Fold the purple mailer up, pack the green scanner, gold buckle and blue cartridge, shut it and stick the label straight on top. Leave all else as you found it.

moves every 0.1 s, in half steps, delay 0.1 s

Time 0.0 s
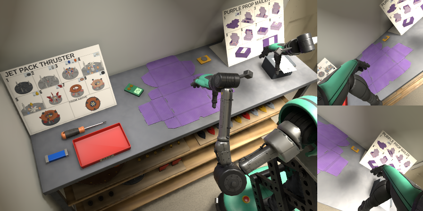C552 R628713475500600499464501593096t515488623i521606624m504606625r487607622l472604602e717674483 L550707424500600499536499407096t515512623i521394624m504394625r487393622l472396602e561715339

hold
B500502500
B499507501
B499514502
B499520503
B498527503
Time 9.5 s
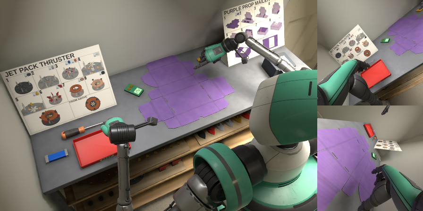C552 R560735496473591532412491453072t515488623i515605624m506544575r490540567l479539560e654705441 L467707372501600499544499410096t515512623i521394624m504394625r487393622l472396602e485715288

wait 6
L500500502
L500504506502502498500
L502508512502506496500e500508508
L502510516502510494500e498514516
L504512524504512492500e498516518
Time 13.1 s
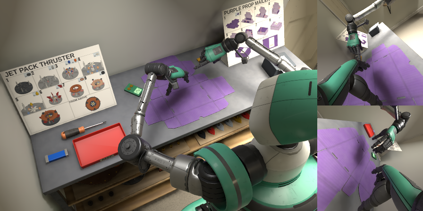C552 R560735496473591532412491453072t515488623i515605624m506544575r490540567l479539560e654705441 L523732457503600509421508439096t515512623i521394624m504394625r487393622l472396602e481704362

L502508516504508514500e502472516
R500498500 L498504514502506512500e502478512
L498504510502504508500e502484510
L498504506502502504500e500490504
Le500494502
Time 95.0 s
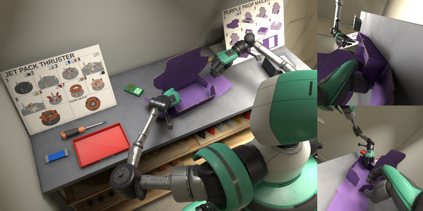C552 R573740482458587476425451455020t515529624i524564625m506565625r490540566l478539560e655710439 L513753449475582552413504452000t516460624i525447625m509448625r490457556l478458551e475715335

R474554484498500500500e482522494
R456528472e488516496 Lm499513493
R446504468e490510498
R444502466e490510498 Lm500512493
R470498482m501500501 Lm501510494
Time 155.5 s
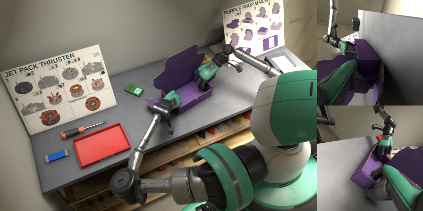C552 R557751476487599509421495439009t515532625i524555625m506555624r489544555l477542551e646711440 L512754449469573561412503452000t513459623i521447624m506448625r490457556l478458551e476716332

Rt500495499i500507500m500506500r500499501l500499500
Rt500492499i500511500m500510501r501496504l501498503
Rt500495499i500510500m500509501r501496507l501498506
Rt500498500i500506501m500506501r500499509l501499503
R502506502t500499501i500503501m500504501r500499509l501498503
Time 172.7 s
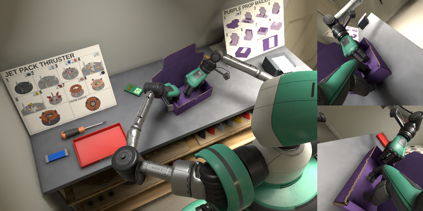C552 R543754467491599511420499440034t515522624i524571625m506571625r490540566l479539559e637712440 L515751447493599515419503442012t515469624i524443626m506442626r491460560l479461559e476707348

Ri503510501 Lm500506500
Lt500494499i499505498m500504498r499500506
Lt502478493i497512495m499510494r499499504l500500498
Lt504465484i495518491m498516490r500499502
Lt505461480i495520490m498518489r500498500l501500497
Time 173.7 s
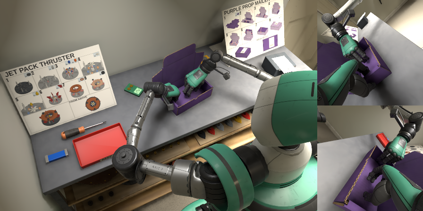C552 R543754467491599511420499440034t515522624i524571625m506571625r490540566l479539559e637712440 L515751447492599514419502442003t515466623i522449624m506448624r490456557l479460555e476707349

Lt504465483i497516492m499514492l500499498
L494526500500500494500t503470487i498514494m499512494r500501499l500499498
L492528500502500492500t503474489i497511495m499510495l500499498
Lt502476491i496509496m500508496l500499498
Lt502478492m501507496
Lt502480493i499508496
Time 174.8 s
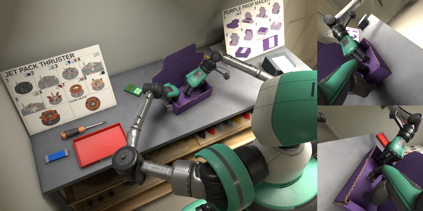C552 R543754467490599511420499440034t515522624i524572626m506571625r490540566l479539559e637712440 L515752448494599516418504443005t515468624i523449625m506448624r490456556l478459551e476707348

Lt501491498i500502499m500501500
Lt501492498
Li500501499m501500500r500501501
Lt500493498i500501500r500501502l501500501
Lr500501503
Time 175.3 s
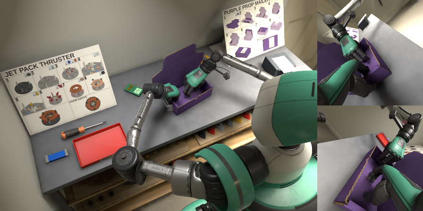C552 R543754467490599511420499440034t515522624i524572626m506571625r490540566l479539559e637712440 L515752448494599516418505443006t515470624i524449624m507448624r490456555l478459551e476707348

Lt500493499i500501500m499500500l501501502
L492530498t500494499r500502504
Ll500501502
Ri503509501 Li499501500
Lr500502504
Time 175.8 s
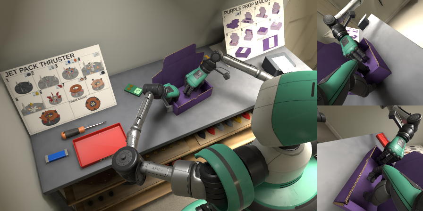C552 R543754467491599511420499440034t515522624i524571626m506571625r490540566l479539559e637712440 L515752448494598517418505442007t515469625i524448625m506448624r490457556l478460553e476708348

hold
Ri503508501 Ll501500501
Li500501499r500501504
L492524500t500497499r500500502
L494512500496500494500t500499500i500500501r500500501l500500499
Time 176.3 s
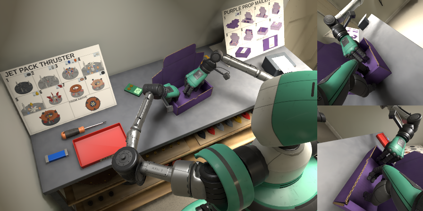C552 R543754467491599511420499440034t515522624i524571625m506571625r490540566l479539559e637712440 L515752448495598516418505442007t515469624i523448625m506447624r490457556l478460554e476708348

L496502502t500501500i500499500m500499500
L496502502t500502500i500499500m500498500
Ri502509502 Lt500502500i500497500m500497500
Lt500503500i500497500m500497500
Lt500506500i500490500m500490501r500501502l500500502
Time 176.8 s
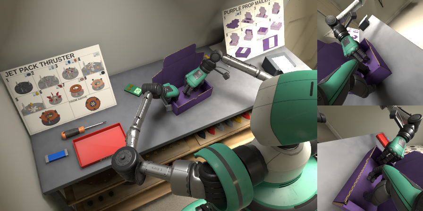C552 R543754467491599511420499440034t515522624i524571625m506571625r490540566l479539559e637712440 L515752448497599515418506442013t515472625i523445626m506444624r490457557l478460553e476708348

L498504502500500498500t500506500i500487500m500488501r500500504
Lt500503500r500502507
L498506502t500499500r500501507l501500502
Ri501509502 Lr500500507
Lr500502508l501500502
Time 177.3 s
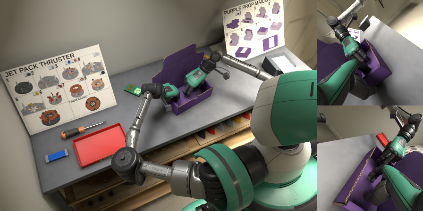C552 R543754467491599511420499440034t515522624i524571625m506571625r490540566l479539559e637712440 L515751447497599516419507442029t515476625i523432626m506432625r490459563l478460556e476708348

L498500502t500501500i500498500m501497500r500501509l500500502
L498476502
Ri502510501 L498442502496500500500t500502500i500497500m500497500l500500501
L498408502496500504500r500500501l501500501
L498410502496500506500r500501497e494458516
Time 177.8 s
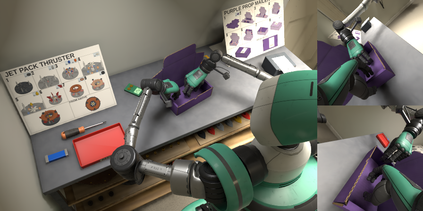C552 R543754467491599510420499440034t515522624i524571625m506571625r490540566l479539559e637712440 L514739447496599515419505442033t514477625i523429626m506429626r490460571l478460559e475703349

L500450502l500501501
Ri502510502
L498502502r500500498
hold
R502508500e504492504 L486502492500496500500t501504500i500497500m500496500
R502466500 L454502462498490500500t501509500i500491500m500491500r500499499
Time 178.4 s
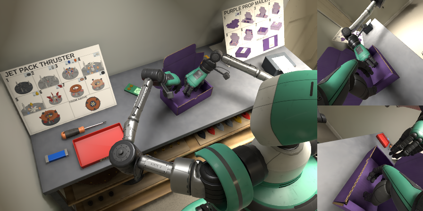C552 R543754467491599510420499440034t515522624i524571626m506571625r490540566l479539559e637712440 L514732447494599513419503442034t514478625i523428626m506429626r490461567l478461560e474700349

R500422500 L426502437498486500500t500514500i500486500m500486500
R500392500504502500500i499496499 L417500427500484500500t500514500i500486500m500486500
R514402504502510500500t500495500i498496498m500505500 L414500441500482500500
R542430522500528500500t500490500i499502498m500511500 L410500481498480500500
R564462540498544500500t500485500i499511499m500515500 L410502523496480500500
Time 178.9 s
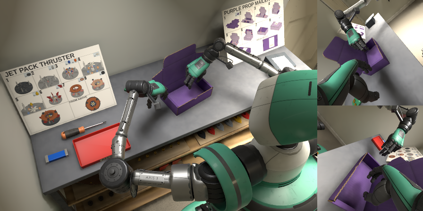C552 R545733468493599512417501445040t515520624i524577626m506574625r490540566l479539559e641704443 L494732432492599512428503430068t515494625i524411626m506411626r490460566l478461560e469697330

R574486547498552500500t500483500i500515500m500516500e582490497 L418502559498482502500e506496548
R574498547500554500500t500487500i500512500m500512500 L427502581498482502500
R576500545500554500500 L435502592500482502500
R574500545500552500500i500502500 L447508596500484502500
R574500545500552500500 L459512600500484502500
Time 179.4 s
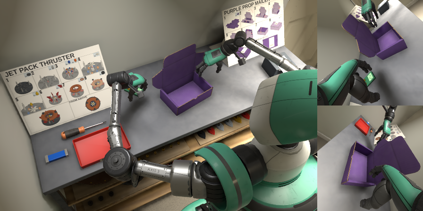C552 R566730481500599514400501491078t514500624i524593625m506593625r490540566l479539559e662702440 L473733451491599509441502419070t515495625i523411626m506411626r490460566l478461560e474697350

R566502544500550500500 L471516600500484504500
R548500540500544500500 L481516588500486504500
R532498536500538500500 L487516578500488502500
R522500536500538500500 L492514564500490502500
R510500548500544500500 L498508536
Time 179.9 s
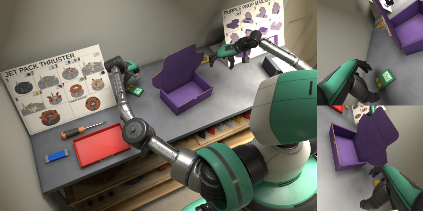C552 R580730492505599512406501533079t514500624i524594625m506593625r490540566l479539559e670700437 L466737474490599506452500412070t515495625i523411626m506411626r490460566l478461560e490692376

R494500562500550500500e466492516
R474498568500552500500
R458498572502554500500
R451502574502554500500
R453508576500554500500
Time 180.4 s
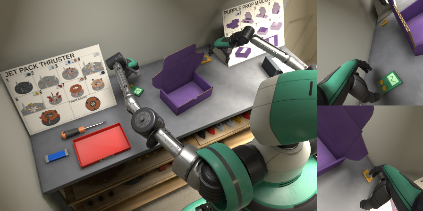C552 R575730509510599508432501573079t514500624i524594625m506593625r490540566l479539559e653699443 L466738476488599506453500412070t515495625i523411626m506411626r490460566l478461560e492692378

R457516574500554500500
R462520570502552498500
R470524558502544498500
R476528550504538500500
R482526540504532500500
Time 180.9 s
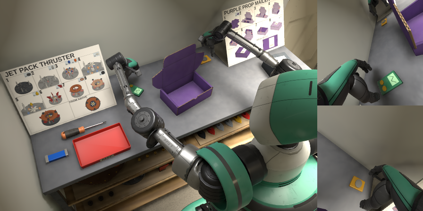C552 R565735527513599501472503596079t514500624i524594625m506593625r490540566l479539559e624694443 L466738477488599506453500412070t515495625i523411626m506411626r490460566l478461560e492692378

R490514520
R496504504502504500500
R500500500
hold
hold
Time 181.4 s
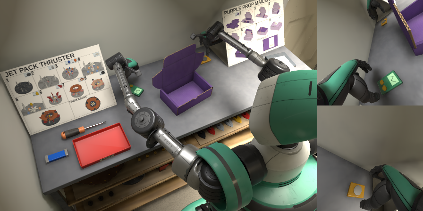C552 R564738531513599501483501598079t514500624i524594625m506593625r490540566l479539559e617692441 L466738477488599506453500412070t515495625i523411626m506411626r490460566l478461560e492692378

hold
hold
L500498498
R500498498 L502496496
hold
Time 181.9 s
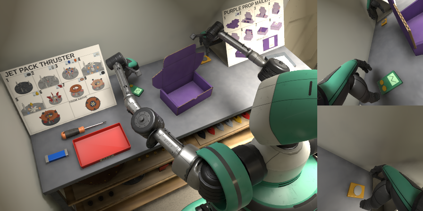C552 R564738531513599501482501598079t514500624i524594625m506593625r490540566l479539559e617692441 L466738476488599506453500412070t515495625i523411626m506411626r490460566l478461560e491692377

hold
L500504498
L506532490
L514560484
L512564486e484534472
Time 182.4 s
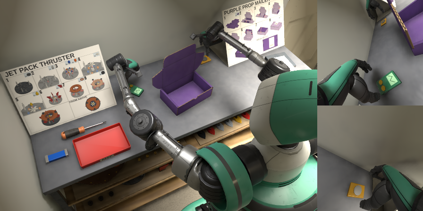C552 R564738531513599501482501598079t514500624i524594625m506593625r490540566l479539559e617692441 L467742475488599506453500412070t515495625i523411626m506411626r490460566l478461560e488697373

L506552492
L502544498
L502540500
L502524500
hold
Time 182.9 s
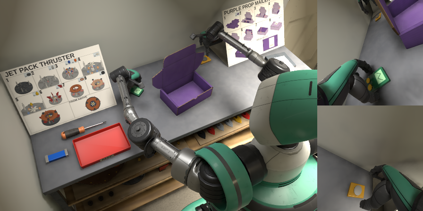C552 R564738531513599501482501598079t514500624i524594625m506593625r490540566l479539559e617692441 L469755473488599506453500412070t515495625i523411626m506411626r490460566l478461560e489701372

hold
Lt500498500i500501500m500503500
Lt500496500i500503500m500505500
Lt500496500m500505500
Lt500496500m500505500
Lt500496500i500504500m500505500
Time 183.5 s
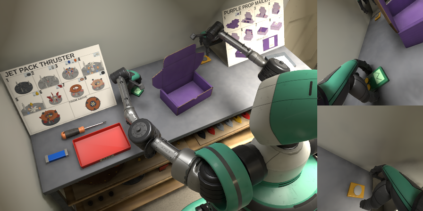C552 R564738531513599501482501598079t514500624i524594625m506593625r490540566l479539559e617692441 L469755474488599506453500412063t515492625i523412626m506416626r490460566l478461560e489702372

Lm500505500
Lt500496500m500505500
Lt500496500i501504500m500506500
Lt500496500m500506500
Lt500496500i500504500m500506500
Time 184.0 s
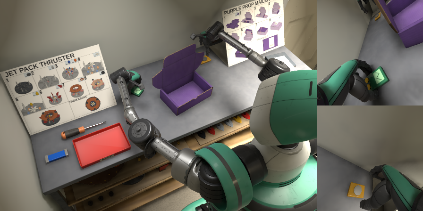C552 R564738531513599501482501598079t514500624i524594625m506593625r490540566l479539559e617692441 L469755473488599506453500412053t515487625i524414626m506424626r490460566l478461560e489702372

Lt500501500i500505500m500500499
hold
Li500505500
Li500505500
hold
Li500505500
Li500505500
Li500505500
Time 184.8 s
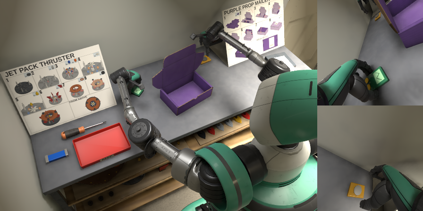C552 R564738531513599501482501598079t514500624i524594625m506593625r490540566l479539559e617692441 L469755473488599507453500412051t515488625i524421626m506424625r490460566l478461560e489702372

Li500505500
Li500506500
Li500506500
Li500506500
Li500504500
Lt500493499i500504499m500502500r500500499l501500499
Lt501486498i499506498m500505499r500500497l501499497
